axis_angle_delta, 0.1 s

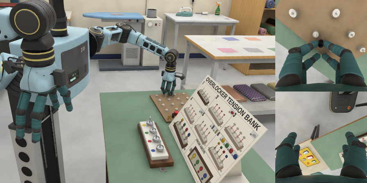R 260 -396 349, 0 0 -100, 0 100 0, 112, tips 19 -66 131, 19 66 131, -19 66 131, -19 -66 131. L 408 510 28, 0 0 -100, -26 -96 0, 8, tips 18 12 130, 19 -13 131, -19 -10 130, -19 10 130. Base. Camera 578 -807 660, -23 87 -44, 96 28 5

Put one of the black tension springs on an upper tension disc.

right position: 0.0 0.0 0.0; rotation: 0.81 -0.58 0.00 0.1
left gripper: 0.0; thumb: 0.0 -0.2 -0.1; index: 0.0 0.5 -0.2; middle: 0.0 0.2 -0.1; ring: 0.0 -0.2 -0.1
base: 0.0 0.0 0.0
